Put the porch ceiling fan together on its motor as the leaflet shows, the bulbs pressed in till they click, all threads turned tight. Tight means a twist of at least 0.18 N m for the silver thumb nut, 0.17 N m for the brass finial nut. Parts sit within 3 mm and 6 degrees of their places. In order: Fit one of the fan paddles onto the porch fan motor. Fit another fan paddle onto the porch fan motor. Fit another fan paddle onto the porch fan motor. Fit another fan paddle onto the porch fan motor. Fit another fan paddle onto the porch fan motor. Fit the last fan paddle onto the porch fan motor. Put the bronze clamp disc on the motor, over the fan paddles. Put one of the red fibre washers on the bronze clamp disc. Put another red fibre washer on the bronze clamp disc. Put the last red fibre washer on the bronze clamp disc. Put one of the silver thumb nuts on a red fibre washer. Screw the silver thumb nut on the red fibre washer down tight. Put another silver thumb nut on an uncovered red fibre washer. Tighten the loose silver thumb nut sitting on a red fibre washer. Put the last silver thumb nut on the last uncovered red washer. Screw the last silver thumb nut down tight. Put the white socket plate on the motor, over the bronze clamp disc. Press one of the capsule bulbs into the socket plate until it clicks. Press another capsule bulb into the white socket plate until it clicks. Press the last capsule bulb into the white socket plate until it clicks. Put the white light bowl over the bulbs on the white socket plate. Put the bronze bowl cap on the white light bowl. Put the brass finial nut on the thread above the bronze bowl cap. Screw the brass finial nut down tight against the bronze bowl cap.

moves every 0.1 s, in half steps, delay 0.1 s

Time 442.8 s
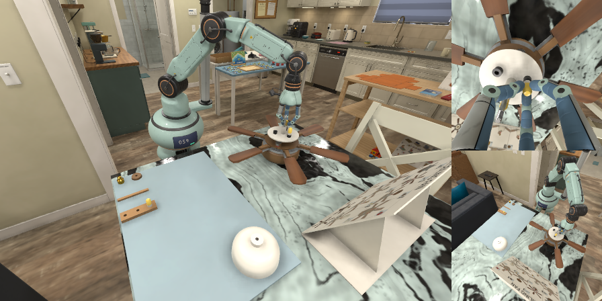C535 R568609454500600500594500535010t500488646i512507646m488506646e491518484

R500512500
R500514500
R500518498
R500524498
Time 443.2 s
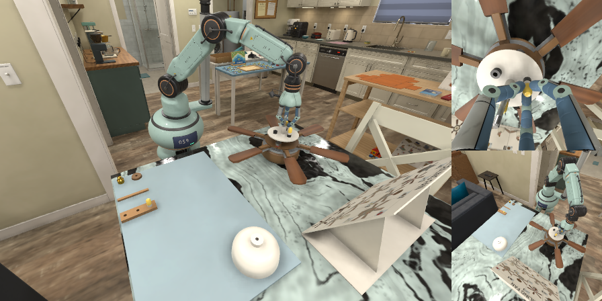C535 R568610454500600500594500535009t500489645i512507645m489506646e492519484

R500528500
Rt500520488i474485481m527485480
hold
R500516498
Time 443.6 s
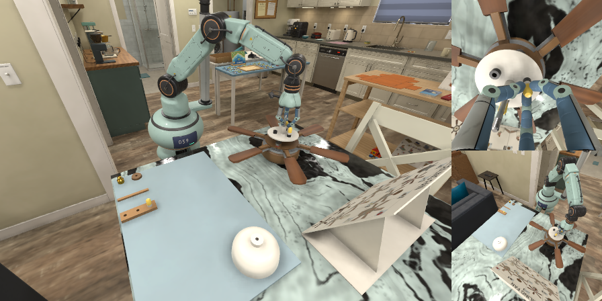C535 R568611454501600499594499535009t500489645i512507645m489506645e492519484

R500508500
R500502500
R500494498
R500490498
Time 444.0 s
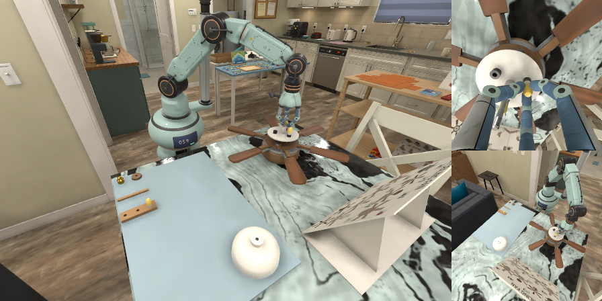C535 R568610454500600500594500535009t500489645i512507645m489506645e491519484

R500488500
hold
hold
hold
